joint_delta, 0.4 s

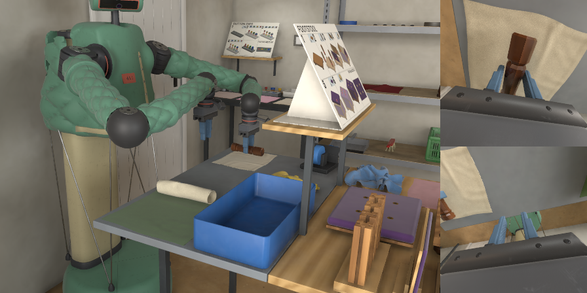R joints 75 33 -82 133 79 -97 99, 506 -9 945, 0 2 -100, -3 -100 -2, 32. L joints 61 56 -76 127 -109 91 65, 590 224 841, 0 0 -100, -5 -100 0, 40. Torso joints 662. Base. Camera 1311 -1423 1385, -44 85 -28, 88 47 2

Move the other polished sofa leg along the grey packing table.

R508461487482502492523500 L487498493496484489505494 B500500500
